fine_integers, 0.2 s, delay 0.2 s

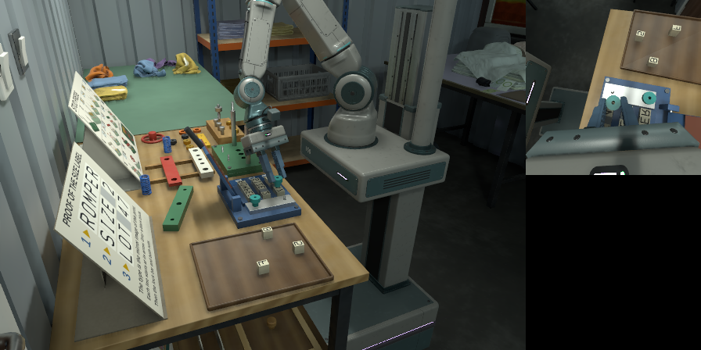R 374 134 88, -12 49 -86, 97 23 0, 26. Base. Camera 760 981 569, -34 -82 -46, -92 39 -1
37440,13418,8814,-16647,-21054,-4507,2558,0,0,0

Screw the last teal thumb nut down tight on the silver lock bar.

36626,15793,7884,-16032,-21243,-4574,23,-3,-5,-3
